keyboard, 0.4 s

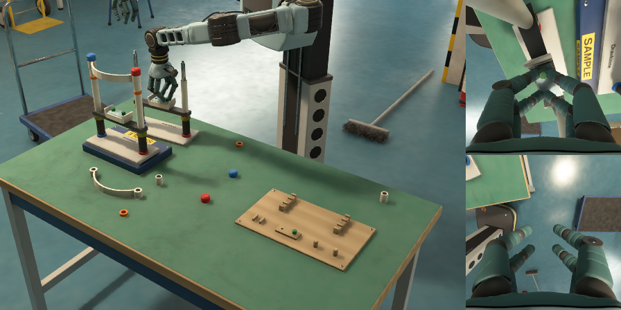R -429 737 2242, 0 100 0, -71 0 70, 29, tips 18 -23 131, 19 23 131, -19 23 131, -19 -22 131. L -248 896 1858, 2 100 1, -75 3 -66, 8, tips 19 11 130, 19 -12 131, -19 -6 128, -19 7 128. Base. Camera 1787, 0 52 85, 100 0 0

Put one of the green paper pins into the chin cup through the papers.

L> f1 z7 thumb 0 12 3 index 0 -18 6 middle 0 -11 3 ring 0 10 2
